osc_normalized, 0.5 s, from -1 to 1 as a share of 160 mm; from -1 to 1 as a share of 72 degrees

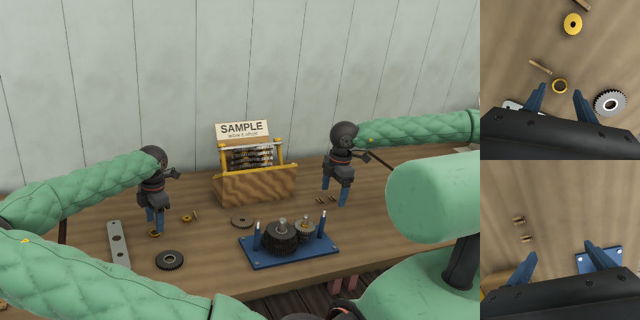R 660 -193 92, 0 0 -100, -100 0 0, 91. L 721 372 43, 0 0 -100, -95 -31 0, 52. Base. Camera -244 484 768, 83 -32 -47, -33 -94 6

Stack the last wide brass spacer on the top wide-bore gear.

[0.000, 0.000, 0.000, 0.000, 0.000, 0.000, -0.65, 0.001, -0.003, -0.163, -0.001, 0.001, 0.021, 0.05, 0.000, 0.000, 0.000]
